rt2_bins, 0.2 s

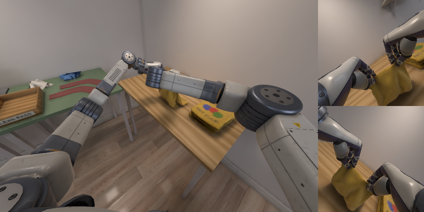R 657 110 160, 46 -8 -88, 83 -31 46, 1, tips 15 39 125, 20 55 127, 4 55 126, -12 46 120, -28 49 109. L 721 184 161, 19 -46 -87, -56 67 -48, 0, tips 16 -39 125, 23 -53 126, 4 -52 126, -13 -47 122, -27 -49 109. Base. Head 17 40. Camera 131 25 454, 73 23 -65, 30 -96 0

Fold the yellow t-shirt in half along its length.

0 124 131 126 127 126 128 255 128 128 128 128 128 128 128 128 128 128 128 128 128 128 128 125 131 126 127 126 128 255 128 128 128 128 128 128 128 128 128 128 128 128 128 128 128 128 128 128 128 128
